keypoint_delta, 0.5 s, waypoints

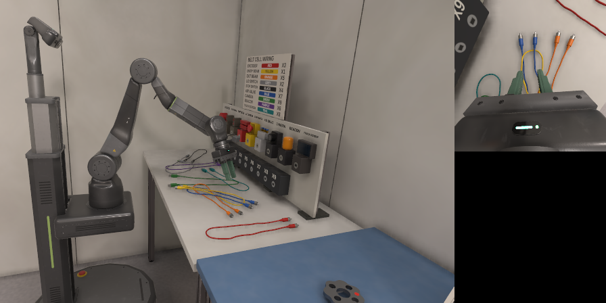R 42 405 1151, 35 91 -24, -56 0 -83, 30. Base. Camera 1328, 2 25 97, 100 -7 0

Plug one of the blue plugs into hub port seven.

R577537438511489473501489481
